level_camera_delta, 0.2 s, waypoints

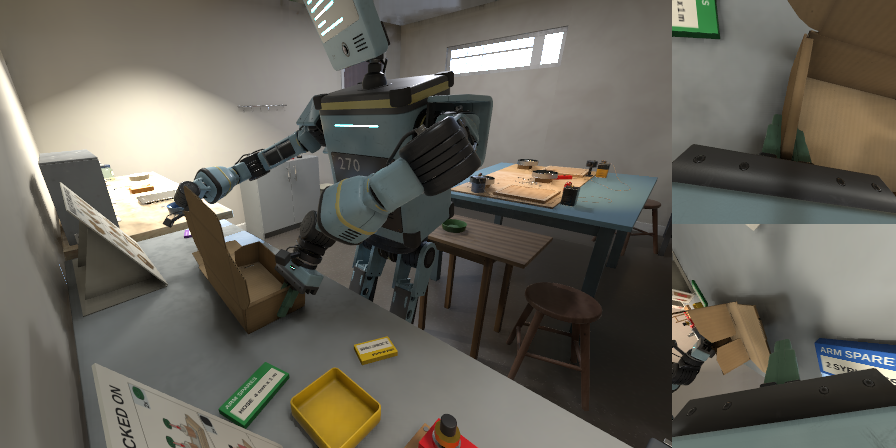R -414 404 877, 45 72 -53, -46 70 55, 0. L -144 432 587, -47 85 -23, -64 -15 75, 9. Base. Camera 455, -1 36 93, 100 4 0

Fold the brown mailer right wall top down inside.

R520500480501502500500 L500502500498500499491 B500500500
